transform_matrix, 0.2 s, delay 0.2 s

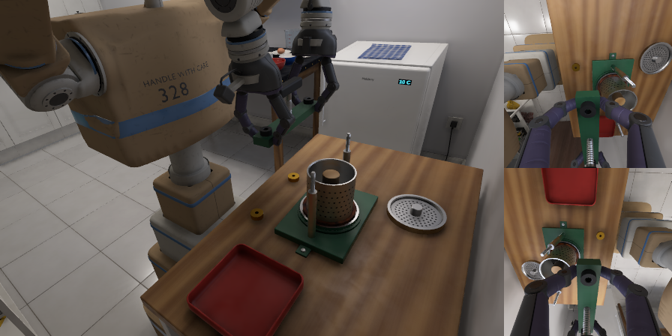R 366 -86 219, 1 17 -98, -100 1 -1, 27, tips 0 -21 145, 0 22 146. L 367 79 220, 1 -17 -98, 100 -1 1, 27, tips 0 22 145, 0 -22 146. Base. Camera 640 -469 459, -53 65 -54, 80 59 -9
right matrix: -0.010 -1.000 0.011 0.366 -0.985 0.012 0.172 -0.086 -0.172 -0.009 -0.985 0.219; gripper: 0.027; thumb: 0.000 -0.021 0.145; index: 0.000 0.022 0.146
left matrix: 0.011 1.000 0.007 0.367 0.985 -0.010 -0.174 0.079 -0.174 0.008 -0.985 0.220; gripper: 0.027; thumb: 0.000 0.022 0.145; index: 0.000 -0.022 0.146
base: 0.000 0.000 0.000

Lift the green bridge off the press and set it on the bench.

right matrix: -0.011 -1.000 -0.001 0.326 -0.985 0.010 0.172 -0.086 -0.172 0.003 -0.985 0.136; gripper: 0.012; thumb: 0.000 0.004 0.133; index: 0.000 -0.014 0.128
left matrix: 0.010 1.000 -0.006 0.325 0.985 -0.011 -0.175 0.080 -0.175 -0.004 -0.985 0.136; gripper: 0.013; thumb: 0.000 -0.003 0.134; index: 0.000 0.016 0.127
